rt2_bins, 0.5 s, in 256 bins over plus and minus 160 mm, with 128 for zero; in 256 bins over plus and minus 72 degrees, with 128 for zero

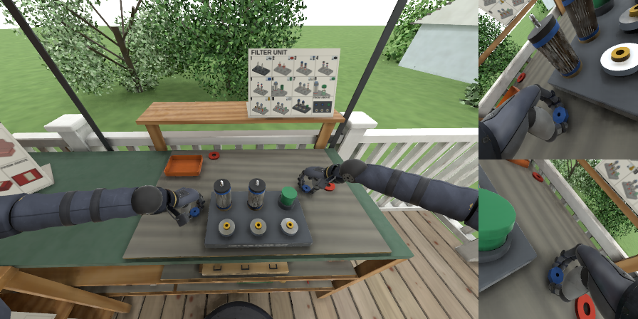R 568 -257 869, 0 0 -100, 87 50 0, 27, tips 13 24 124, 25 67 126, 6 67 126, -10 43 56, -22 42 51. L 436 186 867, 0 0 -100, -87 49 0, 27, tips 14 -26 124, 24 -68 125, 5 -67 125, -10 -43 55, -22 -42 51. Base. Head 3 42. Camera 134 4 1409, 74 4 -67, 5 -100 0

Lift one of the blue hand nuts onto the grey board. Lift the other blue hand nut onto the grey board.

0 127 129 143 128 128 130 132 128 110 129 128 143 128 128 143 128 128 128 130 128 126 130 128 128 144 128 128 128 129 128 151 130 128 111 130 128 112 130 128 129 131 128 130 131 128 128 128 128 128
